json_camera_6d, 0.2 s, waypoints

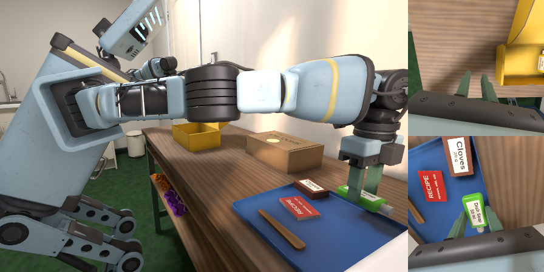R 329 117 425, 3 97 25, 93 -12 35, 42. L -145 -186 1135, 19 92 33, 20 29 -93, 24. Base. Camera 297, -3 -96 -26
{"right": {"position": [0.329, 0.117, 0.425], "rotation": [-0.364, -0.227, 0.903, 0.931, -0.116, 0.346], "gripper": 0.042}, "left": {"position": [-0.145, -0.186, 1.135], "rotation": [0.960, -0.246, 0.133, 0.204, 0.292, -0.934], "gripper": 0.024}, "base": [0.000, 0.000, 0.000]}

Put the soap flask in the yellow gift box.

{"right": {"position": [0.303, 0.103, 0.458], "rotation": [-0.259, -0.239, 0.936, 0.966, -0.089, 0.245], "gripper": 0.039}, "left": {"position": [-0.145, -0.185, 1.135], "rotation": [0.960, -0.246, 0.133, 0.204, 0.292, -0.935], "gripper": 0.024}, "base": [0.000, 0.000, 0.000]}
